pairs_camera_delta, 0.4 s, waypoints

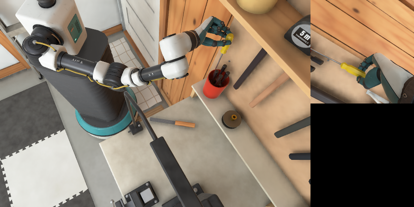R 253 -230 714, 98 17 13, 10 -90 42, 17, tips 15 28 124, 24 60 126, 7 61 125, -10 43 56, -22 42 51. Camera 1000, 0 -39 -92

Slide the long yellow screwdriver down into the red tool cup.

position x=+1 y=+39 z=+70 rotation rx=+0.2 ry=+0.4 rz=-0.4 grip=-15 thumb thumb_x=+4 thumb_y=+29 thumb_z=-11 index index_x=-3 index_y=-17 index_z=-6 middle middle_x=-1 middle_y=-14 middle_z=-7 ring ring_x=+0 ring_y=+0 ring_z=+0 little little_x=+1 little_y=-1 little_z=+1
